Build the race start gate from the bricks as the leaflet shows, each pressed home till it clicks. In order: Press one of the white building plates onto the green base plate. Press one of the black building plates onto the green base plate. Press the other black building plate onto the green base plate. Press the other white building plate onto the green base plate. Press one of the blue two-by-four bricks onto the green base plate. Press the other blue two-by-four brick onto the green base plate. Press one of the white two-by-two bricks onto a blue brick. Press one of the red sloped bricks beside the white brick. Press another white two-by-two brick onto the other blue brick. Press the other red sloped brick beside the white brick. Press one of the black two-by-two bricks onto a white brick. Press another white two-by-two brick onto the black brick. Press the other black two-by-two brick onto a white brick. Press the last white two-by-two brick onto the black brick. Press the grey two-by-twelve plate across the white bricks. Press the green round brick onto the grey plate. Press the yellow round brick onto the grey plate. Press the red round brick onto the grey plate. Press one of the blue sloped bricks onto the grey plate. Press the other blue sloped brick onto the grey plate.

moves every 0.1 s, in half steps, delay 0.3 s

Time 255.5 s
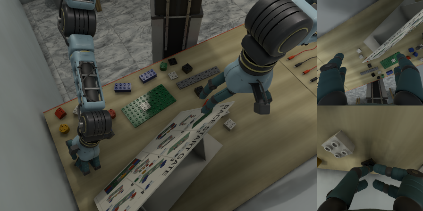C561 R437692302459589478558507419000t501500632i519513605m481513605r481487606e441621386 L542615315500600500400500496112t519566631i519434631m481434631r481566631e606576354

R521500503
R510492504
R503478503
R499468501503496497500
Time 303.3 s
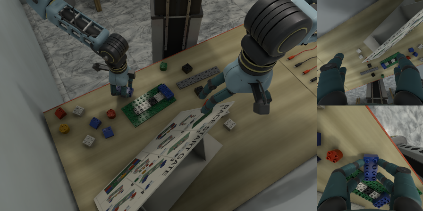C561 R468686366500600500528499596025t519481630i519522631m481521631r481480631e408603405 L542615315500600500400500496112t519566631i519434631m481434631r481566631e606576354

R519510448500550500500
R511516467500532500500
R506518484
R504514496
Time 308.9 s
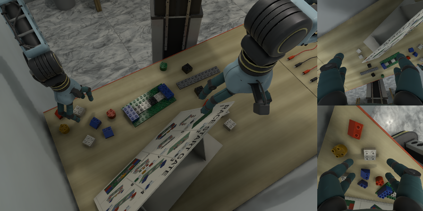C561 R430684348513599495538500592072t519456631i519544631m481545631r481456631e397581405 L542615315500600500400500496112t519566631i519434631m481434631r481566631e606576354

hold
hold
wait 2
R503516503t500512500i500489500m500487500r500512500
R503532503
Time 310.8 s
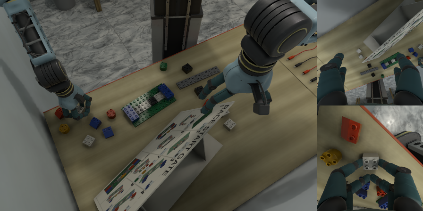C561 R431691348513599494539500592025t519481630i519522631m481505625r481495625e400589406 L542615315500600500400500496112t519566631i519434631m481434631r481566631e606576354

R652464477500548500500
R652474477500548500500
R643484477499546499500
R622496480499538499500
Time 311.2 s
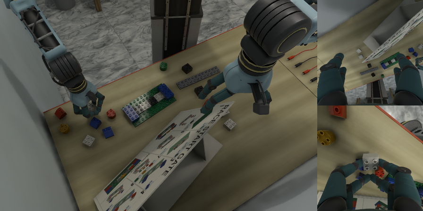C561 R446683345512599493554500584025t518481630i519522631m481505625r481495625e402593406 L542615315500600500400500496112t519566631i519434631m481434631r481566631e606576354

R598508485499530499500
R563518492500520500500
R534524498
R513518501
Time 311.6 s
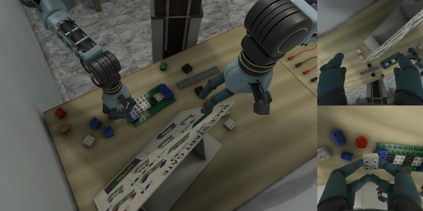C561 R471680341509599489575500566025t518481630i519522631m481505625r481495625e417611403 L542615315500600500400500496112t519566631i519434631m481434631r481566631e606576354

hold
hold
hold
hold
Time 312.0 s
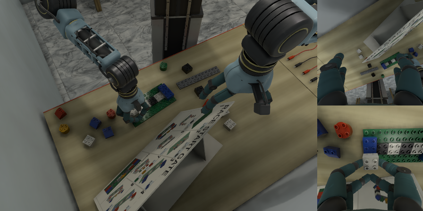C561 R480684340508599489581500559025t518481630i519522631m481505625r481495625e424617401 L542615315500600500400500496112t519566631i519434631m481434631r481566631e606576354

hold
Ri499460478r500520487
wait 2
R500502500501500499500
R499504499504502498500
Rt501525489i499460478
Ri499460478
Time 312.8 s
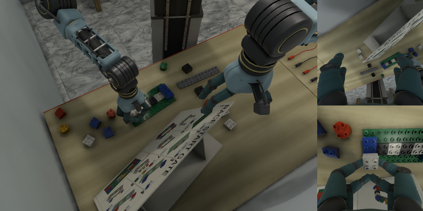C561 R480684340508599489581500559025t518481630i519522631m481505625r481495625e424617401 L542615315500600500400500496112t519566631i519434631m481434631r481566631e606576354

Ri499460478m500480487
Ri499460478
Ri499460478
Ri499460478
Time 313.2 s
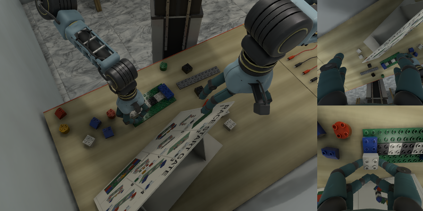C561 R480685339509599491581498558025t519481630i519522631m481505625r481495625e424617401 L542615315500600500400500496112t519566631i519434631m481434631r481566631e606576354

Ri499460478
Ri499460478
Ri499460478
Ri499460478
Ri499460478
R501500501500498500500i499460477
R501506501499492499500i499460477
R501514501497486497500
R500518503496492499500
R500518503497500500500
R499520501
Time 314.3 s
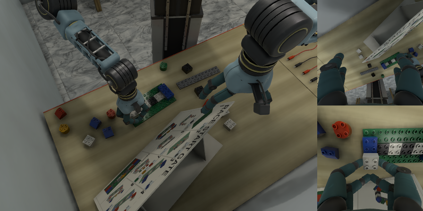C561 R480685339509599491580498560025t519481630i519522631m481505625r481495625e424617401 L542615315500600500400500496112t519566631i519434631m481434631r481566631e606576354

R499520501500504500500
R499520501t499526488m500479487
hold
hold
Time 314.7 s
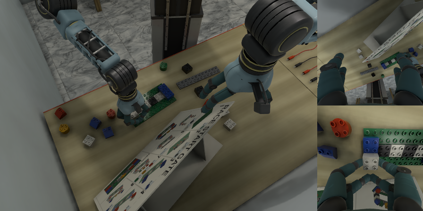C561 R480687339510599489579499562024t519481630i519522631m481505625r481495625e424617401 L542615316500600500400500496112t519566631i519434631m481434631r481566631e606576354

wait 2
R500514503t500520492i500468485m500484490r500516490
R500508503t500507498i500488497m500494497r500506497
R500504503t500499500i500501500m500501500r500499500
R500500503t500497500i500503500m500503500r500497500
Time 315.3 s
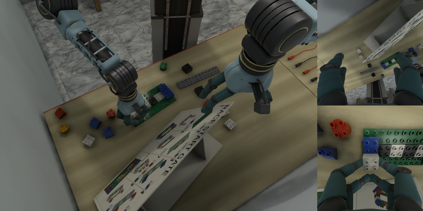C561 R480687339509599490579499561024t519481629i519522630m481505626r481495625e425617400 L542615315500600500400500496112t519566631i519434631m481434631r481566631e606576354

R500498503t500495500i500504500m500505500r500496500
Rt500482501i500517500m500524504r500476504
R500496503t500477501i500524500m500532505r500468505
R500492503t500483501i500516500m500529504r500471504
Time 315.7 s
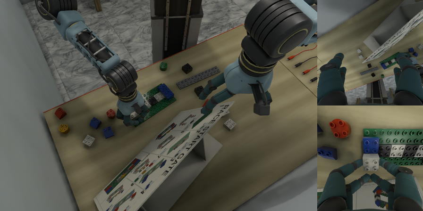C561 R480687339510599490579499561030t519478629i519525631m481508626r481492626e424617401 L542615315500600500400500496112t519566631i519434631m481434631r481566631e606576354

R499476501i500507500m500518501r500481501
R490458502500506500500m500509500r500490500
R454452504500526500500r500495500e470480522
R413456508500550500500m500503500e456468541
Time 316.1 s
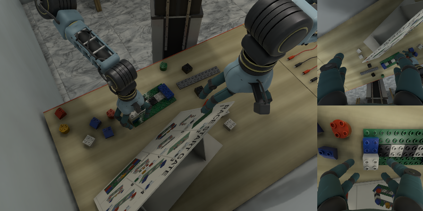C561 R480686339510599489579499561071t519457631i519544631m481537631r481463631e424617401 L542615315500600500400500496112t519566631i519434631m481434631r481566631e606576354

R375470512500570500500e445456556
R354482515501580501500e444448560
R344494514501586501500r500499500e451450558
R342502513501588501500e464456556
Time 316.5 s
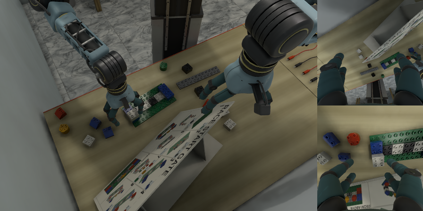C561 R470678340508599488589498545072t519456631i519544631m481543631r481457631e419613405 L542615315500600500400500496112t519566631i519434631m481434631r481566631e606576354

R342508513500588503500e478466552
R344512514502588504500e490478545
R352516516502582504500e501490535
R365522514502576504500
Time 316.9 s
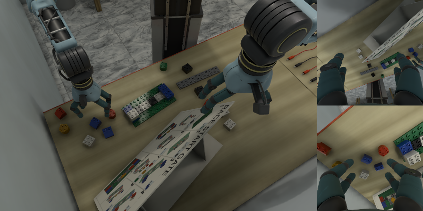C561 R442677342502599486600498494072t519456631i519544631m481544631r481456631e410604415 L542615315500600500400500496112t519566631i519434631m481434631r481566631e606576354

R387526513500564503500
R413530511500550503500
R445530508500532503500
R472528505500518503500
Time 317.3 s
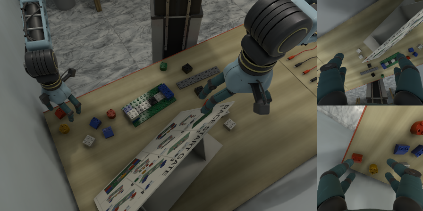C561 R416680344494599488585499447072t519456631i519544631m481544631r481456631e409601422 L542615315500600500400500496112t519566631i519434631m481434631r481566631e606576354

R489520504
hold
hold
hold
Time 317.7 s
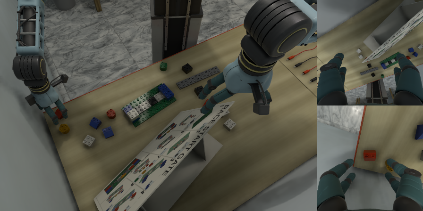C561 R407686345491599490573499432072t519456631i519544631m481544631r481456631e411603423 L542615315500600500400500496112t519566631i519434631m481434631r481566631e606576354

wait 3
R503516500t500512500i500488500m500488500r500512500
R503532500
R503534500t500512500i500488500m500488500r500512500
R501522501t500512500i500488500m500488500r500512500
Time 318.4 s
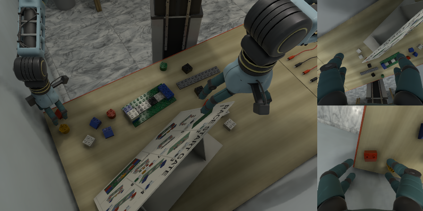C561 R406687345491599490573500432071t519457631i519544631m481544631r481456631e411604422 L542615315500600500400500496112t519566631i519434631m481434631r481566631e606576354

R501510501t500512500i500488500m500488500r500512500
Rt500512500i500488500m500488500r500512500
Rt500501500i500497500m500497500r500503500
Rt500508497i500487496m500487496r500512496
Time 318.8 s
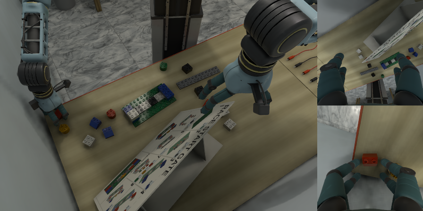C561 R406692345491599490573500432040t519473631i519529631m481529631r481471631e413606421 L542615315500600500400500496112t519566631i519434631m481434631r481566631e606576354

Rt500518492i500472487m500474488r500526488
R503496503t500527487i500461478m500463479r500537479
R509478502499506501500m500473484r500527484
R520458504499516501500t500527487i500460477r500521487
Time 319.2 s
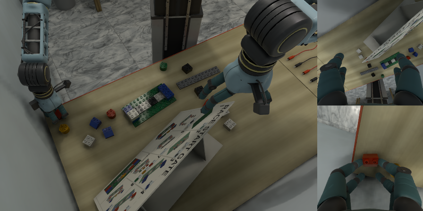C561 R406692345491599490573500432027t519479631i519523631m481517630r481483630e413607420 L542615315500600500400500496112t519566631i519434631m481434631r481566631e606576354

R556446509500542500500t500526488
R593446516500570500500
R620450518500592500500
R633456519499604501500
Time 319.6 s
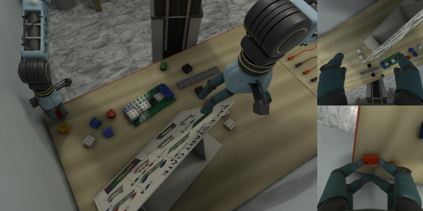C561 R408688345490599490569500427025t519481630i519522631m481505625r481495625e413606422 L542615315500600500400500496112t519566631i519434631m481434631r481566631e606576354

R636464519499608501500
R639472518500610500500
R639478518499610499500
R636482519499608499500
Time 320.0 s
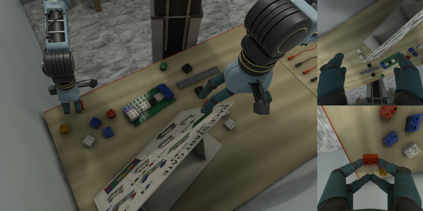C561 R429680348486599496520499402025t519481630i519522631m481505625r481495625e422613425 L542615315500600500400500496112t519566631i519434631m481434631r481566631e606576354

R629490518499602499500
R616500517499592499500
R593516516499572499500
R567530511500552500500
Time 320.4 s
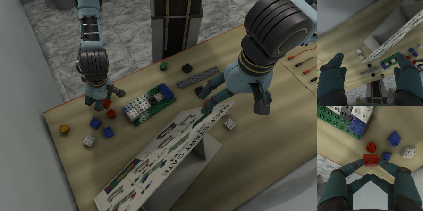C561 R453676351487599505454498411025t519481630i519522631m481505625r481495625e442624424 L542615315500600500400500496112t519566631i519434631m481434631r481566631e606576354

R537538506500530500500
R516536503
R503524503
hold
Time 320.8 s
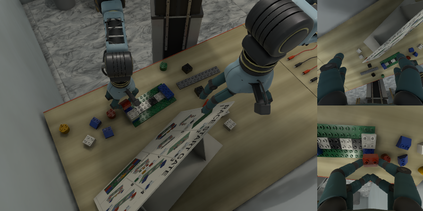C561 R469679353490599510421498438025t519481630i519522631m481505625r481495625e460627424 L542615315500600500400500496112t519566631i519434631m481434631r481566631e606576354

hold
hold
hold
hold
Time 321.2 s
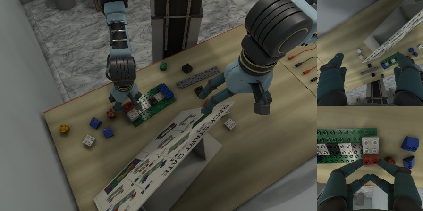C561 R470683354491599510419498441025t519481630i519522631m481505625r481495625e462627424 L542615315500600500400500496112t519566631i519434631m481434631r481566631e606576354

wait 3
R499500501
hold
hold
R499502501
R497504500499498501500
R499506499
R501506499
hold
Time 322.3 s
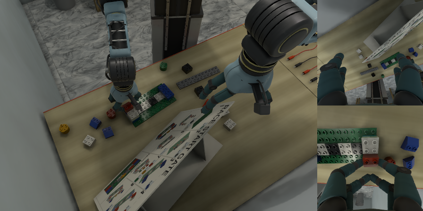C561 R470684353491599510420498441025t519481630i519522631m481505625r481495625e462627424 L542615315500600500400500496112t519566631i519434631m481434631r481566631e606576354

hold
hold
hold
hold
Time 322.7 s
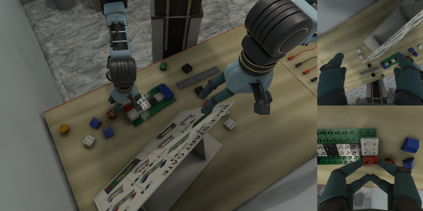C561 R470685353490599509420497440025t519481630i519522631m481505625r481495625e462627423 L542615315500600500400500496112t519566631i519434631m481434631r481566631e606576354

hold
hold
hold
R501498501499500499500
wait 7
R501508501
R503514500499498501500
R503518500
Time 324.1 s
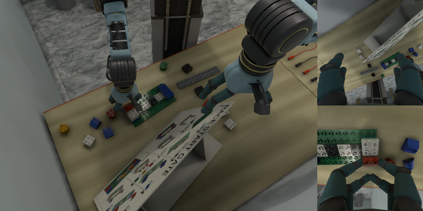C561 R470685353490599509420498440025t519481630i519522631m481505625r481495625e462627424 L542615315500600500400500496112t519566631i519434631m481434631r481566631e606576354

R499518501
R499522501
R499520501
R499520501
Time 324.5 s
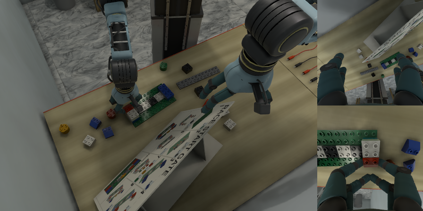C561 R470686353490599508420497439025t519481630i519522631m481505625r481495625e462627424 L542615315500600500400500496112t519566631i519434631m481434631r481566631e606576354

hold
hold
hold
hold
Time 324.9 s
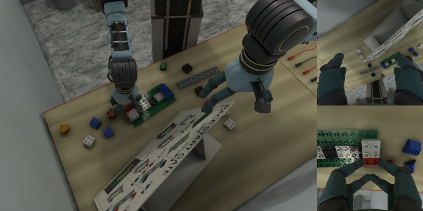C561 R471687353490599507420496440024t519481629i519522630m481505625r481495625e462627424 L542615316500600500400500496112t519566631i519434631m481434631r481566631e606576354

R499512501t500514495i500478492m500489494r500511494
R499508501t500499500i500499500m500501500r500501500
R499504501t500498500i500502500m500502500r500498500
R499500501t500496500i500504500m500503500r500496500
R499494501t500490501i500510500m500515503r500484503
Rt500474501i500523500m500530505r500469505
Rt500479501i500517500m500530504r500469504
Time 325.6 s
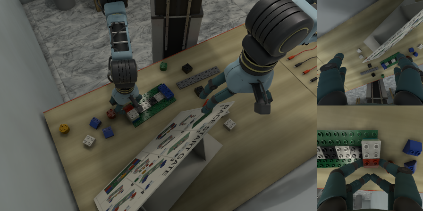C561 R471688353490599508421497439029t519479629i519524631m481508626r481494626e462627424 L542615315500600500400500496112t519566631i519434631m481434631r481566631e606576354

R500494503t500488500m500523502r500477502
R500478503t500498500i500503500
R497458497m500507500r500494500
R481444486501494499500
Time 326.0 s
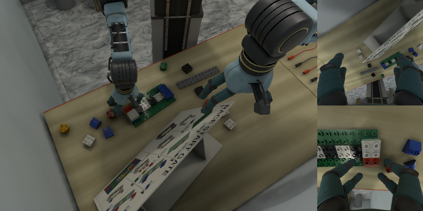C561 R470687353490599508421497439067t518458631i519541631m481531630r481469630e462627424 L542615315500600500400500496112t519566631i519434631m481434631r481566631e606576354

R458440466501486499500r500498500
R430454441503474500500
R410474421503466500500
R397494409503462500500
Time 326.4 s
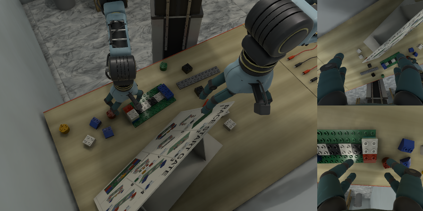C561 R469681352490599508421497439072t518456631i519544631m481543631r481457631e462627423 L542615315500600500400500496112t519566631i519434631m481434631r481566631e606576354

R394506409503462500500
R403518417500464500500
R415526427500468500500
R436536446500476500500
